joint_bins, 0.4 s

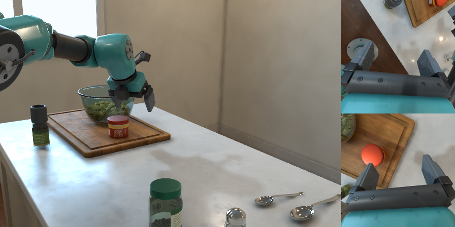R joints -21 59 51 -25 46 -169, 879 -9 147, 51 17 -84, 32 -95 0, 94. L joints -24 14 105 -32 51 -103, 589 170 286, 38 -4 -92, 57 -78 27, 94. Camera 173 -749 406, 73 62 -27, 65 -76 1

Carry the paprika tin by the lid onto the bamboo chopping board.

done
